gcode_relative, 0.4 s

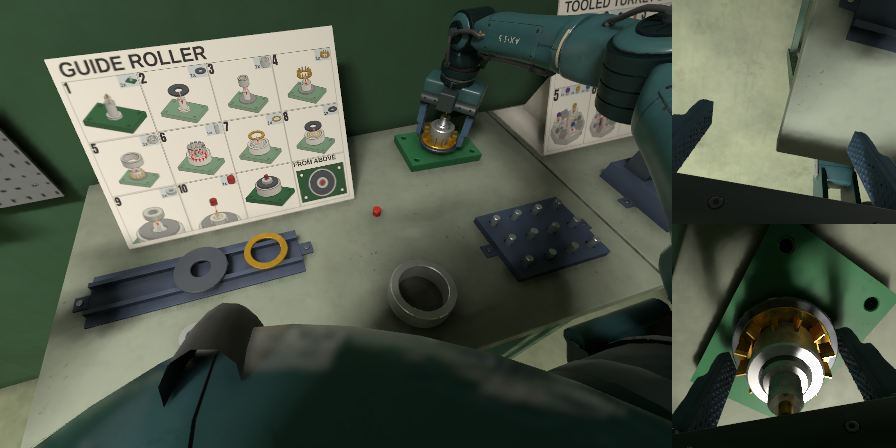R 596 -416 46, 0 0 -100, -75 -66 0, 83. L 299 353 145, 0 0 -100, 0 -100 0, 110. Base. Head -17 52. Camera 101 -22 466, 59 -18 -78, -29 -96 0

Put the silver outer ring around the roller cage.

T1 G91 G1 X-8.1 Y4.7 Z40.9 A-0.5 B0.1 C-4.3 S109.6
